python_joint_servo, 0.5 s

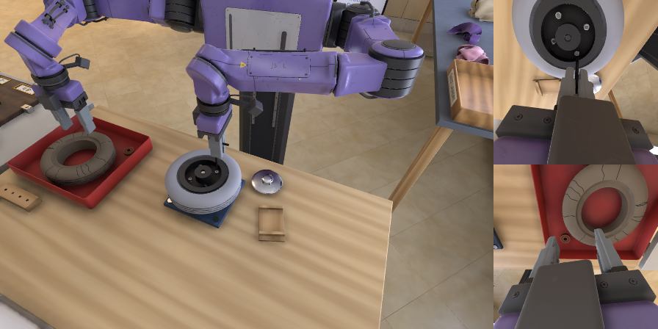R joints 126 86 58 112 -49 -114 62, 430 -420 171, 0 0 -100, 0 -100 0, 56. L joints 97 13 87 96 -49 -106 24, 427 -44 164, 0 0 -100, -100 5 0, 8. Torso joints 711. Base. Camera 888 120 637, -67 -13 -73, -21 98 2
right.servo_j([2.198, 1.508, 1.019, 1.952, -0.857, -1.985, 1.087])
right.gripper.move(0.056)
left.servo_j([1.699, 0.231, 1.517, 1.684, -0.862, -1.858, 0.417])
left.gripper.move(0.008)
torso.move(0.711)
base.move(0.000, 0.000, 0.000)

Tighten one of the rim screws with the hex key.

right.servo_j([2.195, 1.509, 1.017, 1.954, -0.863, -1.978, 1.084])
left.servo_j([1.535, 0.177, 1.696, 1.563, -0.899, -2.085, -0.427])
left.gripper.move(0.000)
torso.move(0.714)
